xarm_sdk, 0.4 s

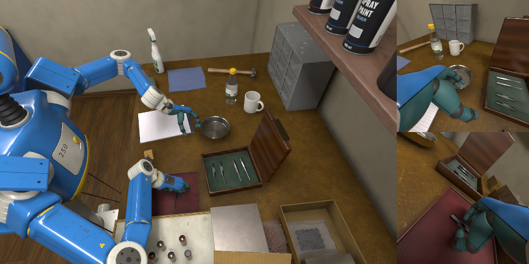R 463 -101 -1, 1 0 -100, 98 -20 1, 14, tips 17 27 106, 17 67 107, 6 44 75. L 570 113 140, 25 -57 -78, -76 -62 21, 70, tips 15 -4 125, 21 -89 125, 4 -89 125. Base. Camera 526 -546 892, 7 64 -76, 98 -17 -6
right.set_servo_cartesian([463.4, -101.3, -0.6, 179.7, -0.2, 78.4])
right.set_gripper_position(122)
right.move_thumb(17.1, 26.6, 106.3)
right.move_index(17.4, 67.2, 107.2)
right.move_middle(6.3, 43.6, 74.7)
left.set_servo_cartesian([570.0, 112.6, 140.0, 165.0, -36.0, -42.1])
left.set_gripper_position(621)
left.move_thumb(14.7, -4.2, 124.5)
left.move_index(21.2, -89.4, 125.3)
left.move_middle(4.0, -89.2, 125.3)
base.move(0.0, 0.0, 0.0)

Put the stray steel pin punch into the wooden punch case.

right.set_servo_cartesian([463.8, -101.9, -1.9, 179.7, -0.2, 78.4])
right.set_gripper_position(50)
right.move_thumb(17.0, 31.6, 106.3)
right.move_index(18.6, 60.2, 107.7)
right.move_middle(6.3, 43.6, 74.8)
left.set_servo_cartesian([570.2, 112.5, 139.9, 165.0, -36.0, -42.1])
left.set_gripper_position(618)
left.move_thumb(14.7, -4.1, 124.5)
left.move_index(21.1, -89.5, 125.2)
left.move_middle(4.0, -89.4, 125.4)
base.move(0.2, 0.1, 0.0)
